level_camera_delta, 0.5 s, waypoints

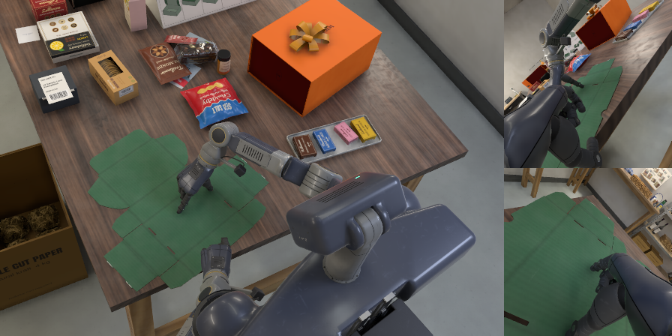R -23 1484 904, 0 100 0, -72 0 -69, 73, tips 15 -14 122, 15 106 124, 6 43 75, -10 40 66, -21 39 60. L 61 1435 681, 1 94 34, -2 34 -94, 28, tips 16 -17 108, 16 -76 108, 6 -43 74, -10 -40 66, -21 -39 59. Base. Camera 1496, 8 82 57, 100 -10 0

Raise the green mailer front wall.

R523508465500513499487t500504501i500500500m500500500r500500500l500500500 L499500501500500500501t500501499i500499499m500500501r500500500l500500500 B500500500
